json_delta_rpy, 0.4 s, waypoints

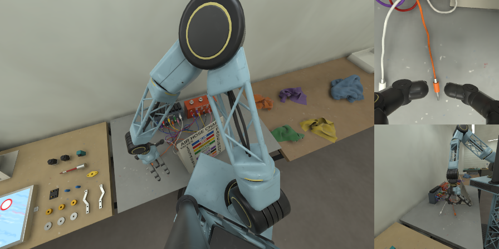R 77 484 84, 0 -5 -100, -55 -83 4, 23, tips 0 -24 158, 30 121 160, 0 21 160, -30 125 157. Camera -1 229 866, 42 19 -89, 40 -92 0

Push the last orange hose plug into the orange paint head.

{"arm": {"position": {"x": -38.3, "y": 15.6, "z": -30.3}, "rotation": {"roll": 1.0, "pitch": 0.3, "yaw": 10.2}, "thumb": {"thumb_x": 0.0, "thumb_y": -0.6, "thumb_z": 0.2}, "index": {"index_x": 0.0, "index_y": 3.5, "index_z": -3.9}, "middle": {"middle_x": 0.0, "middle_y": -0.1, "middle_z": 0.2}, "ring": {"ring_x": 0.0, "ring_y": 0.2, "ring_z": 0.1}}}
